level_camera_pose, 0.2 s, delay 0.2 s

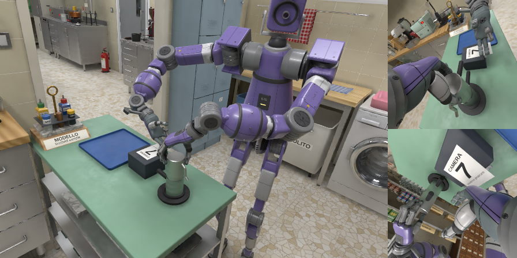R -65 491 901, 72 -21 -66, 20 98 -10, 80, tips 15 -1 125, 23 94 125, 6 94 125, -10 40 66. L -20 504 750, 1 100 2, 97 -1 -22, 58, tips 15 -11 125, 22 -84 125, 4 -84 125, -12 -78 122. Base. Camera 1486, 4 45 89, 100 -8 0
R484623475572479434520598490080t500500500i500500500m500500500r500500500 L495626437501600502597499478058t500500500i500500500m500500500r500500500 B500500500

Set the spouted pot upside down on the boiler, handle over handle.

L495629437501600502597499478043t503464492i498523496m502512498
